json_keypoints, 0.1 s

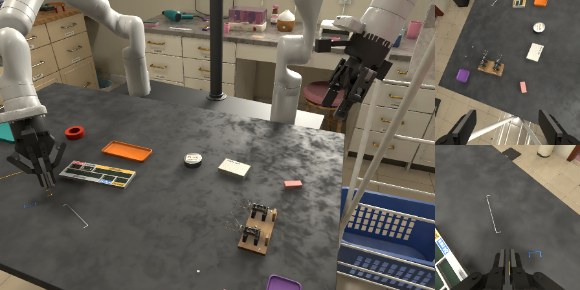R 741 -65 56, 28 42 -86, 83 -56 0, 6. L 454 515 242, 30 -26 -92, -91 -37 -19, 85. Camera 1084 545 536, -75 -35 -56, -43 90 1
{"right": {"points": [707.2, -115.3, 159.1, 730.7, -57.9, 55.5, 752.2, -72.5, 55.6]}, "left": {"points": [418.3, 546.8, 351.9, 406.3, 495.8, 231.8, 502.1, 534.8, 251.9]}}

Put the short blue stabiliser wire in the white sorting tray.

{"right": {"points": [724.5, -107.5, 154.2, 740.9, -56.4, 46.0, 764.5, -71.5, 46.1]}, "left": {"points": [418.4, 547.0, 351.8, 406.4, 495.8, 231.8, 502.2, 534.8, 251.8]}}
